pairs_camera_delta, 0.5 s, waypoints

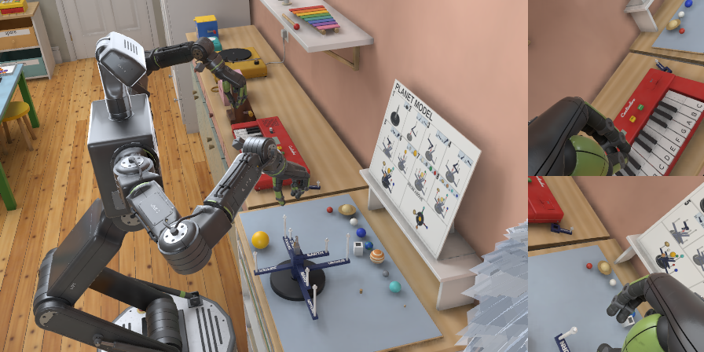R 67 56 1388, 6 84 55, 72 -41 56, 33, tips 15 23 124, 23 71 126, 6 70 125, -10 40 66, -21 39 59. L -100 -255 1849, 5 84 55, -98 -6 19, 0, tips 15 -43 124, 24 -51 125, 5 -51 125, -10 -41 61, -22 -40 55. Base. Camera 1802, -5 -84 -54

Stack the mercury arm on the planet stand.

R: position x=+42 y=-34 z=+135 rotation rx=-0.8 ry=-10.0 rz=-6.6 grip=-13 thumb thumb_x=+1 thumb_y=+10 thumb_z=-2 index index_x=+0 index_y=-7 index_z=-1 middle middle_x=+0 middle_y=-6 middle_z=-2 ring ring_x=+0 ring_y=+0 ring_z=-1 little little_x=+1 little_y=+0 little_z=-1 | L: position x=+1 y=+0 z=+1 rotation rx=-0.1 ry=+0.0 rz=+0.0 grip=+1 thumb thumb_x=+0 thumb_y=-3 thumb_z=-1 index index_x=+0 index_y=+2 index_z=+0 middle middle_x=+1 middle_y=+2 middle_z=-1 ring ring_x=+0 ring_y=+0 ring_z=+0 little little_x=+1 little_y=+0 little_z=-1 | base forward=+0 left=+0 turn_left=+0.0
